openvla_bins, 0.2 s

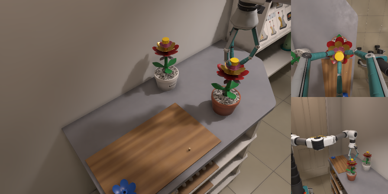R 333 -137 853, 8 70 71, 11 70 -70, 38, tips 0 -25 199, 22 13 200, -22 13 200. Base. Camera 1593, -8 -70 -71

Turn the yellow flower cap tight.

128 128 128 122 68 66 36 128 132 126 120 123 126 136 124 126 128 128 128
